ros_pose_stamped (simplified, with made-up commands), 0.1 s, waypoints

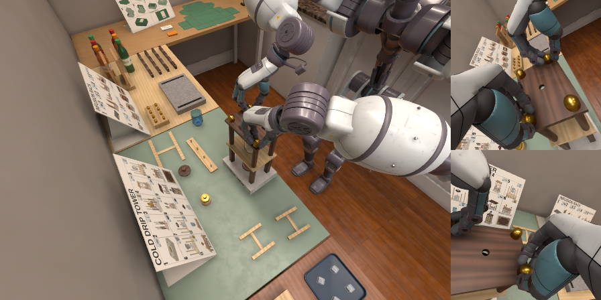R 674 -106 327, 0 2 -100, 85 -53 -1, 15, tips 22 40 152, 34 74 154, 9 76 154. L 759 31 329, 1 0 -100, -14 99 0, 13, tips 21 -41 152, 34 -77 155, 8 -74 153. Base. Camera 1063 317 861, -31 -49 -82, -81 58 -4
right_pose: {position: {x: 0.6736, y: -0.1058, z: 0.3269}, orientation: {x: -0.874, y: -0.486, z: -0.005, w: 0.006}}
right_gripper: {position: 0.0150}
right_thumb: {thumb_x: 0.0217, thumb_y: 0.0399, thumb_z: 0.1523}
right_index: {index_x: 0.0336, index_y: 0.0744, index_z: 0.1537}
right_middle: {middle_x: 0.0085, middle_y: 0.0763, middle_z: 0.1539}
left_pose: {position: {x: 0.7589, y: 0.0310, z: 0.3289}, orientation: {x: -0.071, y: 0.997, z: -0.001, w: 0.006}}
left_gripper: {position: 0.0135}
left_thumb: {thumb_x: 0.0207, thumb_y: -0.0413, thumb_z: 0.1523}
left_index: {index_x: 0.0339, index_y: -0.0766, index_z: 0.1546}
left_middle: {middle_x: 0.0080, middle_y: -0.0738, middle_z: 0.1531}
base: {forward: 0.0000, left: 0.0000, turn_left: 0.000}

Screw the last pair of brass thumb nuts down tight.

right_pose: {position: {x: 0.6733, y: -0.1063, z: 0.3267}, orientation: {x: -0.907, y: -0.421, z: 0.000, w: 0.001}}
right_gripper: {position: 0.0011}
right_thumb: {thumb_x: 0.0250, thumb_y: 0.0676, thumb_z: 0.1423}
right_index: {index_x: 0.0312, index_y: 0.0617, index_z: 0.1489}
right_middle: {middle_x: 0.0079, middle_y: 0.0621, middle_z: 0.1479}
left_pose: {position: {x: 0.7592, y: 0.0297, z: 0.3281}, orientation: {x: 0.002, y: 1.000, z: -0.001, w: 0.002}}
left_gripper: {position: 0.0010}
left_thumb: {thumb_x: 0.0247, thumb_y: -0.0703, thumb_z: 0.1407}
left_index: {index_x: 0.0310, index_y: -0.0601, index_z: 0.1487}
left_middle: {middle_x: 0.0084, middle_y: -0.0626, middle_z: 0.1477}
base: {forward: 0.0000, left: 0.0004, turn_left: 0.001}
